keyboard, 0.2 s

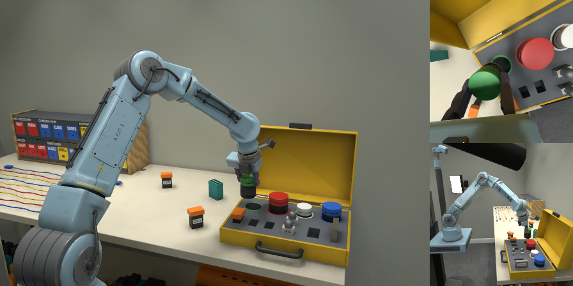R 115 408 1002, 20 94 28, 81 0 -59, 48. Base. Camera 544, -1 27 96, 100 2 0

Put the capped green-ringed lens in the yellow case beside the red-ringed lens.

> d11 f16 s5 e1 x10
